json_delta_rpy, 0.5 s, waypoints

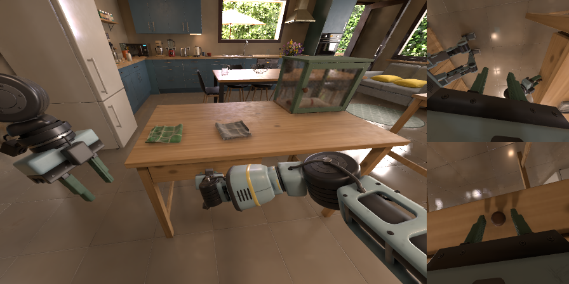R 691 -53 710, 84 -3 -54, 3 100 0, 55. L 481 222 941, -9 -22 -97, 94 -35 -1, 42. Base. Head -8 35. Camera 235 -12 1213, 81 -11 -57, -14 -99 0

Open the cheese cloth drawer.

{"right": {"position": {"x": 1.6, "y": 0.4, "z": -0.9}, "rotation": {"roll": 0.2, "pitch": 0.2, "yaw": 0.1}, "grip": 0.46}, "base": {"forward": 0.3, "left": 0.1, "turn_left": 0.0}, "head": {"pan": 0.0, "tilt": 0.1}}
